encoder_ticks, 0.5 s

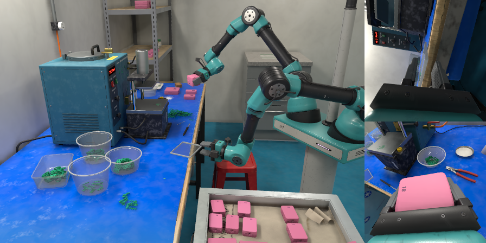R joints 60 20 104 94 43 41, 441 -682 207, 91 -6 -42, -6 -100 1, 81. L joints -22 77 105 -30 -76 77, 645 -176 4, 60 -80 0, 0 0 -100, 34. Camera 1346 1050 710, -40 -84 -37, -90 44 -2
2728,2278,3230,3113,2541,2514,81,1802,2930,3240,1712,1180,2919,34

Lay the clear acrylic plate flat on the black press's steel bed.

2728,2277,3230,3112,2541,2515,76,1784,2948,3181,1725,1216,2939,34
